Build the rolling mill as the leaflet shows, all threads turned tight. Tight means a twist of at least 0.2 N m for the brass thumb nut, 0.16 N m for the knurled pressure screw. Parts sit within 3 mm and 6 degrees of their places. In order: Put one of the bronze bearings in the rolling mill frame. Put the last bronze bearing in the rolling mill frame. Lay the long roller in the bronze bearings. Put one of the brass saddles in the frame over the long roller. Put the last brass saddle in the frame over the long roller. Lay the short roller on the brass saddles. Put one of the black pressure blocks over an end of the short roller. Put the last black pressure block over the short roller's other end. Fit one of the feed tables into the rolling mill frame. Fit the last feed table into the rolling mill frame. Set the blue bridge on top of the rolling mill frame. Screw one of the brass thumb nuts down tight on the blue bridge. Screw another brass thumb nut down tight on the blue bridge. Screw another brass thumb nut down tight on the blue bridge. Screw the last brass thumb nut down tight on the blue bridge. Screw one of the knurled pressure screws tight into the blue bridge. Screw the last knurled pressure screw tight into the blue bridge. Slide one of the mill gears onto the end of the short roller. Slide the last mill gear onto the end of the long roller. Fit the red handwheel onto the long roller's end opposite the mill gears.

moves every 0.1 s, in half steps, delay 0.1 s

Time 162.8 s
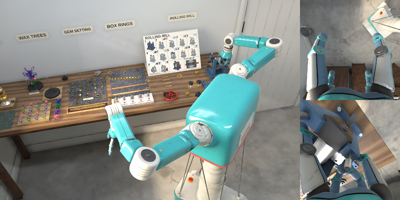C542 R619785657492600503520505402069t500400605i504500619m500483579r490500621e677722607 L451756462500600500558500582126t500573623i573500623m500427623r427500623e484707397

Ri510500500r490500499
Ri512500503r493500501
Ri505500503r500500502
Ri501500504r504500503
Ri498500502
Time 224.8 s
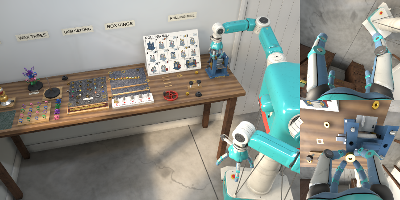C542 R604768660502600500591499458030t500478623i521500623m500521623r479500623e675715666 L580756425500600500514500599126t500573623i573500623m500427623r427500623e639707384

R501498502497392500500t500499500i501500500m500501500
R502498499497390500500
R502496499498390501500
R502498499498390501500
R501498502498392501500
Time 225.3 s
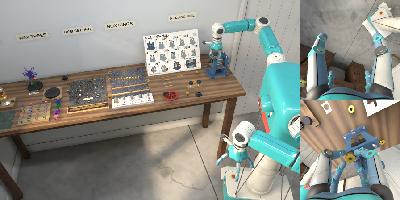C542 R603768660502600500583498555032t500477623i522500623m500522623r478500623e675716666 L580756425500600500514500599126t500573623i573500623m500427623r427500623e639707384

R501498502498392501500e500492497
R502500499497392500500
R502498499497390500500
R503502500498390501500
R501500502498390501500
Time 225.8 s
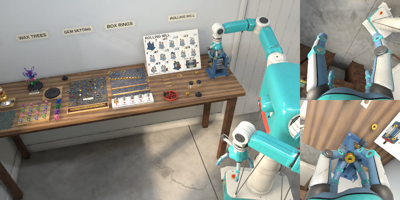C542 R604769660502600500497500600032t500477623i522500623m500522623r478500623e675715666 L580756425500600500514500599126t500573623i573500623m500427623r427500623e639707384

R500500500498398501500
R500500500500436500500
R502498499500476500500
hold
hold
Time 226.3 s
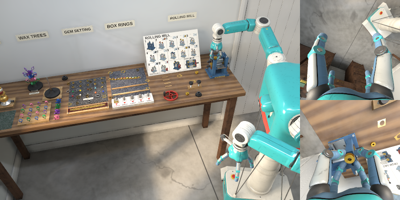C542 R603769660502600501441501581032t500477623i522500623m500522623r478500623e675716666 L580756425500600500514500599126t500573623i573500623m500427623r427500623e639707384

R500498500500506500500t500503500i497500500m500496500r503500500
R500498500500510500500t500504500i496500500r504500500
R500498500500518500500t500504500i496500500m500495500r504500500
R503498500500534500500t500504500i496500500m500495500r504500500
R502498499500564500500t500504500i496500500m500495500r499500500
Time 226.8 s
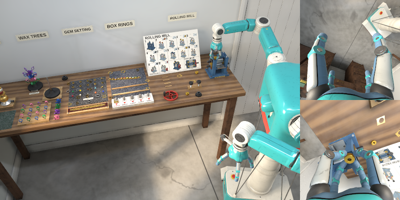C542 R603769661502600500450501587024t500481623i519500623m500519623r480500623e675716666 L580756425500600500514500599126t500573623i573500623m500427623r427500623e639707384

R502496499502592499500t500499500i496500500m500500499r499500500
R500498500502606499500t500501499i499500499m500497498r503500499
R500498500503610500500t500516491i479500487m500476485r524500487
R503496500503612500500t500527483i465500473m500462472r538500473
R502496499503612500500t500526482i464500471m500462470r539500470
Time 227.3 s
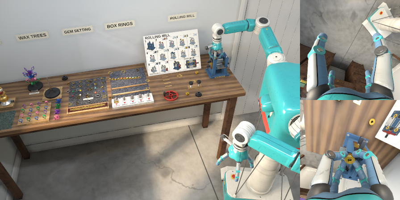C542 R603769661502600500536499593020t500484622i515500622m500517622r481500623e675716666 L580756425500600500514500599126t500573623i573500623m500427623r427500623e639707384

R504496499502610499500t500526481i464500469m500460466r540500467
R504494499502610499500t500528478i462500465m500457460r543500461
R503494498502610499500t500530475i460500459m500455454r545500455
R505494496503606500500t500531473i459500456m500454451r545500452
R504494495503586500500e503492498
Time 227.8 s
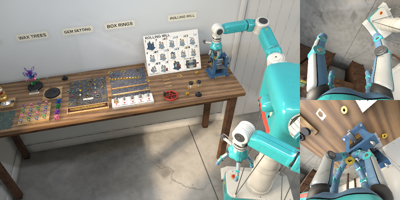C542 R603769661502600500598498517018t500486621i513500621m500517622r482500622e674716666 L580756426500600500514500599126t500573623i573500623m500427623r427500623e639707384

R504494495500564500500
R502494493500554500500
R502494493501552502500
R502494493501552502500
R502492493500552500500
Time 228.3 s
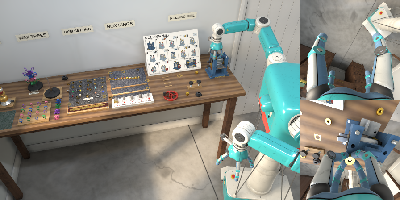C542 R604770661502600500591499459018t500486621i513500621m500517622r482500622e675715666 L580756426500600500514500599126t500573623i573500623m500427623r427500623e639707384

R499492493502550499500t500530474i460501457m500454450r545501452
R499494493502550499500
R499494493501552502500
R499492493501552502500
R499492493501550502500i459501457r545501452
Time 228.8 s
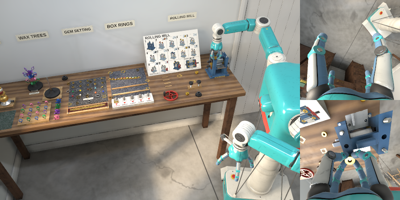C542 R604770661502600500562499421018t500486621i513500621m500517622r482500622e675715666 L580756426500600500514500599126t500573623i573500623m500427623r427500623e639707384

R497494492500550500500t500530475i460501458r545501452
R497492492500552500500i460501457r545501452
R497492492503552500500i459502457m499454451r545501452
R495494494503552500500i459502458r545501452
R495492494501550502500i459502458r545502452
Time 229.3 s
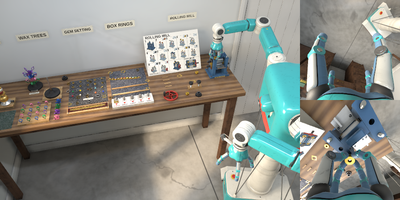C542 R604770661502600501518500402018t500486621i513500621m500517622r482500622e675715666 L580756426500600500514500599126t500573623i573500623m500427623r427500623e639707384

R495492494501538502500i459502457m499454451r545502452
R495494494500526500500i459502457m499454451r545502452
R494494495500520500500i459502457m499454451r545502452
R494492495501518502500i459502458m499454451r545502452
R495492496501518502500i459502458m499455451r545502452
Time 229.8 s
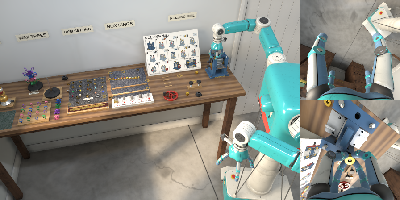C542 R604770661502600500490501400018t500486621i514500621m500517622r482500622e675715666 L580756425500600500514500599126t500573623i573500623m500427623r427500623e639707384

R500498500500496500500i459502458m499455451r545502452
Ri459502458m499455450r545502452
Ri459502458m499455451r545502453
Ri460502458m499455451r545502453
Ri460502458m499455451r545502452
Rt500520487i471502478m499466475r534502476
R499496498t500504498i494500497m500493497r507500497
R499494498t500499500i501500500m500501500r499500500
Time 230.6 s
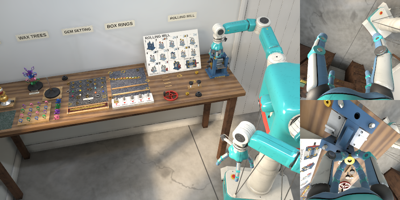C542 R604770661502600500491501400018t500486621i514500621m500517622r482500622e675715666 L580756425500600500514500599126t500573623i573500623m500427623r427500623e639707384

Rt500498500i502500500m500502500r498500500
R500486500500498500500t500497500i502500500m500503500r498500500
R500462500500494500500t500496500i505500500m500504500r496500500
R495444509500480500500t500494500i507500500m500504500
R478442530498448501500t500496501
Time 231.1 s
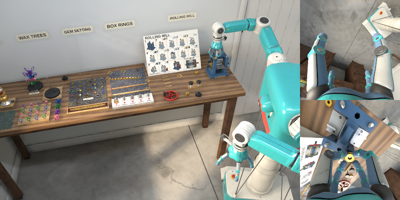C542 R604766661502600500493501400027t500481622i518500622m500521623r478500623e675715666 L580756425500600500514500599126t500573623i573500623m500427623r427500623e639707384

R462460545497418500500t500497501
R450498546497406500500i502500501
R448530538498402501500
R451544525500400503500
R454550516500402503500
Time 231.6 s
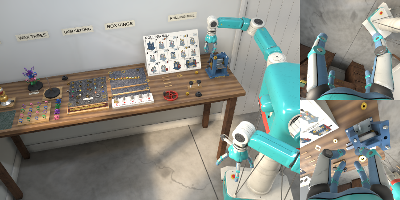C542 R594761671502600499559498419034t500476623i525500623m500524623r476500623e664718665 L580756425500600500514500599126t500573623i573500623m500427623r427500623e639707384

R458554508500402503500e458520495
R457556500500402503500e461518492
R461560495500402503500
R464568493500402503500
R465576491500402503500
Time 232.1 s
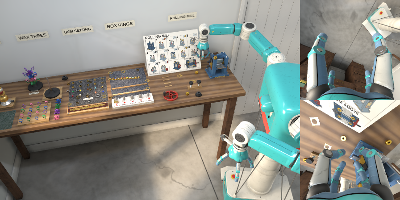C542 R581776672501600500600499498034t500476623i525500623m500524623r476500623e653724664 L580756425500600500514500599126t500573623i573500623m500427623r427500623e639707384

R470576491498410501500
R482566494500434500500
R492548496501458502500
R499524498500480503500
R502504499
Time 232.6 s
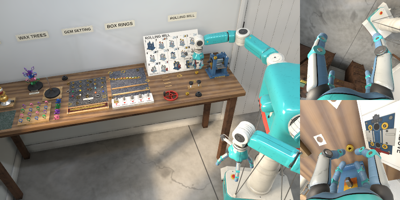C542 R575795671501600500578499562034t500476623i525500623m500524623r476500623e646733662 L580756425500600500514500599126t500573623i573500623m500427623r427500623e639707384

hold
hold
hold
R500520500
R497544500
R498552501
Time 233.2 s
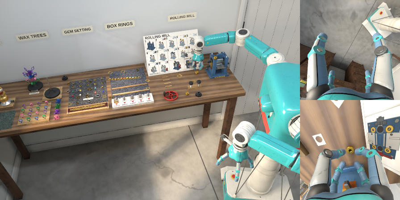C542 R574798671500600500577500564034t500476623i525500623m500524623r476500623e646734662 L580756425500600500514500599126t500573623i573500623m500427623r427500623e639707384

R498544501
R503524500
hold
hold
R500498500
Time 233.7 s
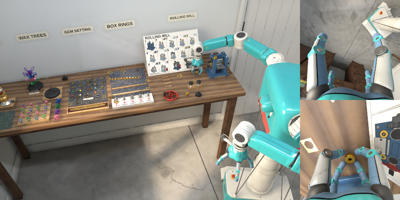C542 R574807671500600500577500564034t500476623i525500623m500524623r476500623e644738662 L580756425500600500514500599126t500573623i573500623m500427623r427500623e639707384

hold
Rt500504500i495500500m500496500r504500500
Rm500495500
Rt500504500i494500500r504500500
Rt500504500i494500500m500495500r504500500
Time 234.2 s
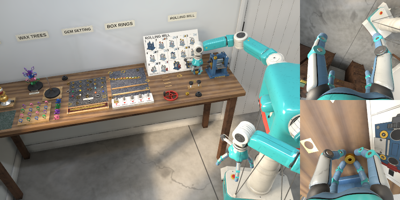C542 R574807671500600500577500564029t500479623i522500624m500522623r478500623e644739662 L580756425500600500514500599126t500573623i573500623m500427623r427500623e639707384

Rt500504500m500495500r504500500
Rm500496500r505500500
Rt500504498i492500496m500493496r507500497
Rt500509495i485500492m500485492r514500493
Rt500512493i480500488m500480489r519500489
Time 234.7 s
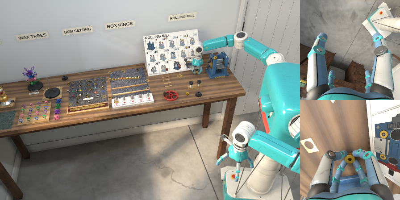C542 R574807671500600500577500564023t500482623i517500624m500518624r481500624e644739662 L580756425500600500514500599126t500573623i573500623m500427623r427500623e639707384

Ri482500490m500482490
hold
hold
R502470499
R503442500502496499500r517500491
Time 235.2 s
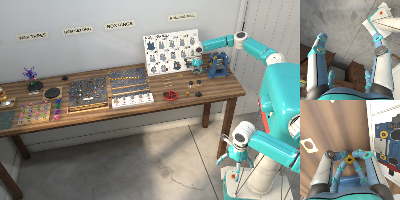C542 R574807671500600500577500564020t500483622i516500622m500517622r482500622e644739662 L580756425500600500514500599126t500573623i573500623m500427623r427500623e639707384

R507420512501480502500
R512414529500460500500
R519420544500434500500
R525434549500416500500
R530442548500408500500
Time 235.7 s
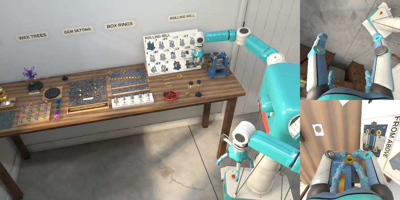C542 R576789676500600500555500584020t500483622i516500622m500517622r482500622e647731663 L580756425500600500514500599126t500573623i573500623m500427623r427500623e639707384

R533446540500406500500
R538446529500406500500
R541448517500404500500
R544448504500404500500
R548450490500406500500
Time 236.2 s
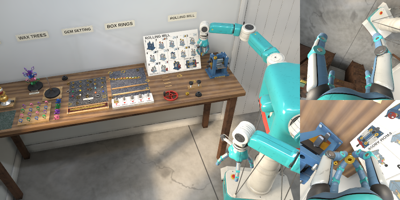C542 R585774686500600500472500596020t500483622i516500622m500517622r482500622e655726665 L580756425500600500514500599126t500573623i573500623m500427623r427500623e639707384

R553452474500406500500e555468508
R555458463499410498500e559468505
R548472460499428498500
R537488466500450500500
R521496481500474500500
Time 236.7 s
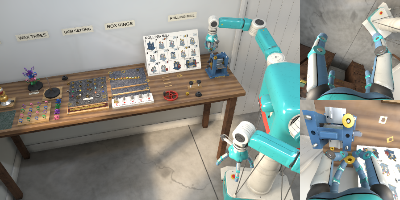C542 R599764679500600501411500545020t500483622i516500622m500517622r482500622e669718666 L580756425500600500514500599126t500573623i573500623m500427623r427500623e639707384

R508498494
hold
R500498500
hold
hold
R499506498502500499500t500517490i475500485m500475484r525500484
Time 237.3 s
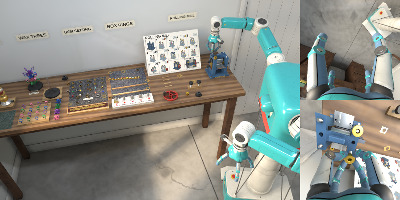C542 R601764676500600501406500535020t500483622i516500622m500517622r482500622e673717666 L580756425500600500514500599126t500573623i573500623m500427623r427500623e639707384

R497514500t500519489i473500482m500472482r528500481
R497516500i472500482r528500481
R500512500m500472482
R502510499
R503508500500504500500
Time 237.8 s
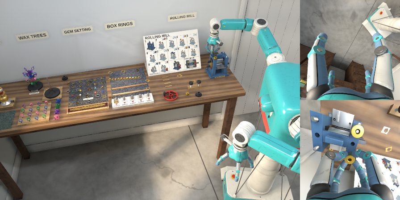C542 R601767676501600501406501534019t500484622i515500622m500517622r483500622e672718667 L580756425500600500514500599126t500573623i573500623m500427623r427500623e639707384

R503504500500522500500
R500500500500548500500
R500500500500574500500
R501500502503594500500
R503500500503604500500
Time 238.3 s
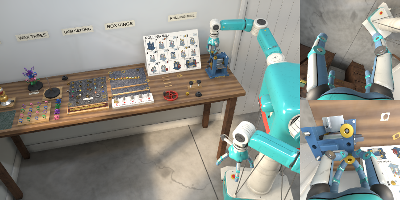C542 R601768676501600501429500570019t500484622i515500622m500516622r483500622e672718667 L580756425500600500514500599126t500573623i573500623m500427623r427500623e639707384

R503498500501606502500
R503498500501606502500
R503498500500606500500
R503498500500606500500
R504498499503606500500
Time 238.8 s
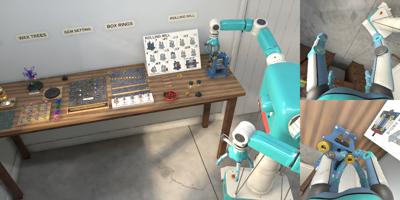C542 R601768676501600501519499598019t500484622i515500622m500516622r483500622e672719667 L580756425500600500514500599126t500573623i573500623m500427623r427500623e639707384

R504498499503606500500
R504498499501606502500
R504498499500606500500e503492498
R504498499500606500500
R503498498502606499500
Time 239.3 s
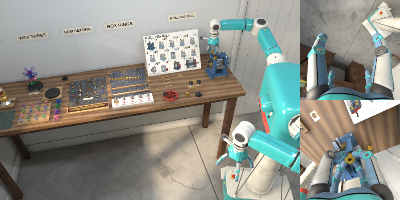C542 R601769676501600501592499539019t500484622i516500622m500516622r483500622e672718667 L580756425500600500514500599126t500573623i573500623m500427623r427500623e639707384

R505498496503606500500
R503498498501606502500t500519488i472499481r527499482
R503498498501606502500
R502498496500606500500
R502498496500606500500
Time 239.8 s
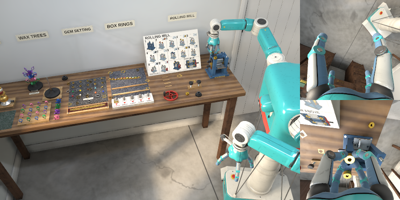C542 R601769676501600502583500444019t500484622i515500622m500516622r483500622e672718667 L580756425500600500514500599126t500573623i573500623m500427623r427500623e639707384

R502498496500606500500
R502498496501606502500
R502498496501606502500
R500498497500606500500
R500498497500606500500
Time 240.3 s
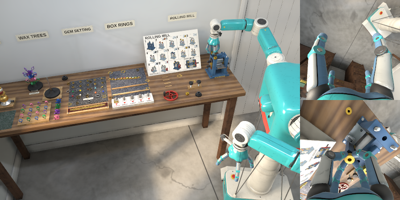C542 R601769676501600502499502400019t500484622i515500622m500516622r483500622e673718667 L580756425500600500514500599126t500573623i573500623m500427623r427500623e639707384

R500498497501606502500
R500498497501606502500e499494498
R500498497501606502500
R499496498500606500500
R499496498500598500500
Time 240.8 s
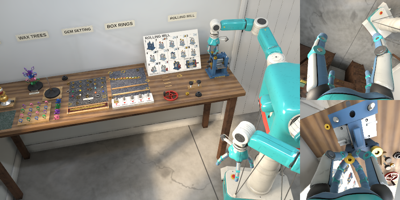C542 R601769676501600502416502446019t500484622i515500622m500516622r483500622e672717666 L580756425500600500514500599126t500573623i573500623m500427623r427500623e639707384

R499498498501562502500
R502498499501522502500i473499482m500473482r527499482
R502496499500504500500
hold
hold
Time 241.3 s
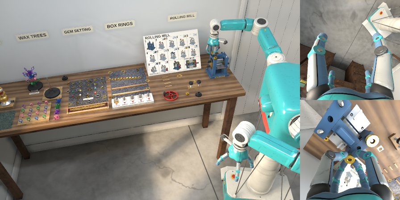C542 R601769676501600501402502481019t500484622i515500622m500516622r483500622e672717666 L580756425500600500514500599126t500573623i573500623m500427623r427500623e639707384

R500496500500494500500t500515492i478499488m500479488r521499488
R501496502500482500500t500505498i492500497m500492497r508500497
R501494502500446500500t500499500i501500500m500501500r499500500
R501494502500410500500t500498500i502500500m500502500r498500500
R501496502500392500500t500497499i503500499m500503499r497500499
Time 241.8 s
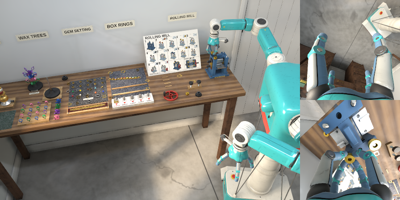C542 R601768676501600501411502454023t500482622i517500623m500518623r481500622e672717666 L580756425500600500514500599126t500573623i573500623m500427623r427500623e639707384

R502496499499390498500
R502496499499390498500r499500500
R500496500499388498500t500499501i503500501m500502501r499500501
R503496500499388498500t500498501i503500501m500502501r499500501e502494499
R502496499497390500500m500502501r498500501
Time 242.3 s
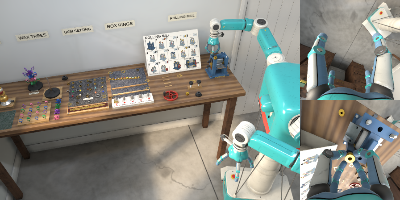C542 R601768676502600502494502400028t500479622i520500623m500521622r479500622e672718667 L580756425500600500514500599126t500573623i573500623m500427623r427500623e639707384

R502496499497390500500t500498501i502500500
R500498500500390500500m500502501
R501498502500388500500m500501500
R503498500499388498500i501500500m500501500
R503498500499390498500
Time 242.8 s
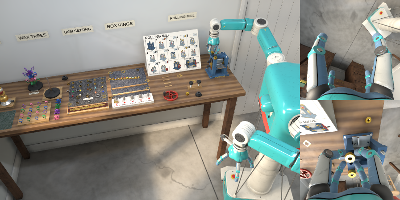C542 R601768676501600502583500444033t500477623i523500623m500523623r477500623e672718666 L580756425500600500514500599126t500573623i573500623m500427623r427500623e639707384

R500498500497390500500
R500498500497388500500
R502498499499388498500
R502496499500390500500
R502496499497390500500
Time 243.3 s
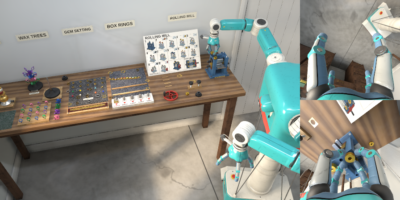C542 R601768676502600502591498542033t500477623i523500623m500523623r477500623e672718667 L580756425500600500514500599126t500573623i573500623m500427623r427500623e639707384

R501498502497390500500e499494498
R500498500499390498500
R502496499500390500500
R502498499499388498500
R501498502497388500500
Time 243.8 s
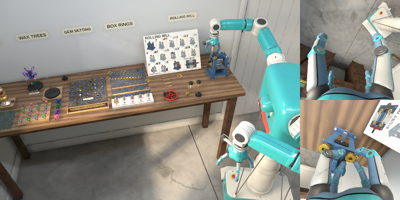C542 R601768676501600502511498599033t500477623i523500623m500523623r477500623e672718666 L580756425500600500514500599126t500573623i573500623m500427623r427500623e639707384

R500500500497390500500
R502500499499390498500
R502500499499388498500
R503502500497388500500
R501500502498398501500
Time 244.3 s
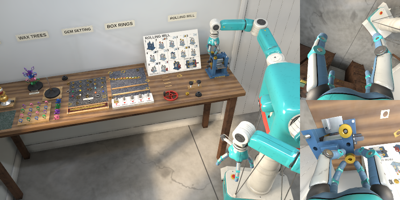C542 R601768676502600501420501560033t500477623i523500623m500523623r477500623e672719667 L580756425500600500514500599126t500573623i573500623m500427623r427500623e639707384

R501498502500436500500
R502498499500476500500
R502498499500496500500
hold
Rt500505500i496500500m500496500r503500500
R500498500500504500500i495500500m500495500r504500500
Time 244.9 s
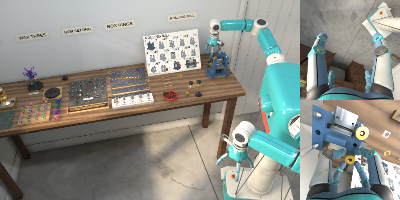C542 R601769676501600501403501525033t500477623i523500623m500523623r477500623e672719667 L580756425500600500514500599126t500573623i573500623m500427623r427500623e639707384

R500498500500510500500t500505500i495500500r504500500
R500498500500520500500t500505500i495500500m500495500r504500500
R502496499500532500500t500505500i495500500m500495500r504500500
R502496499501562502500t500501500i499500500m500499500r501500500
R500498500501592502500t500509495i488500494m500487494r512500494
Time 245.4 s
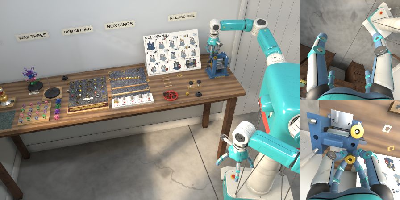C542 R601769676501600501410501544023t500483624i518500624m500519624r481500624e672719667 L580756425500600500514500599126t500573623i573500623m500427623r427500623e639707384

R501498502501606502500t500517490i477500486m500475485r524500486e499494498
R501498502501610502500t500523485i470500479m500469478r530500479
R502496499503608500500m500470479r529500481
R503496500501608502500m500471480r528500481
R503496500501608502500t500521487
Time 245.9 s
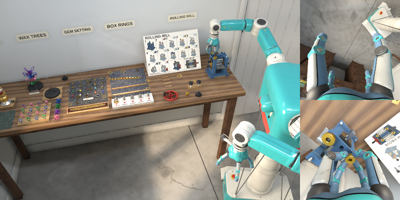C542 R601769676501600502487498599019t500484623i516500622m500517623r483500622e672718667 L580756425500600500514500599126t500573623i573500623m500427623r427500623e639707384

R503494500501610502500i472500481
R503494500500610500500
R503494500500610500500
R503494500503608500500
R503494500503608500500
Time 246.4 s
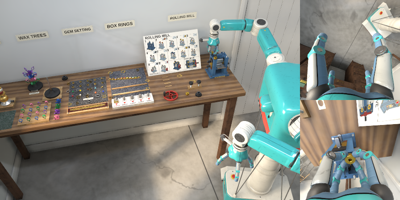C542 R601769676501600501577498563019t500484623i516500622m500517623r483500622e672719667 L580756425500600500514500599126t500573623i573500623m500427623r427500623e639707384

R503494500501608502500
R503494500501610502500e502494499
R503494500503610500500
R503494498503608500500
R503494498501608502500
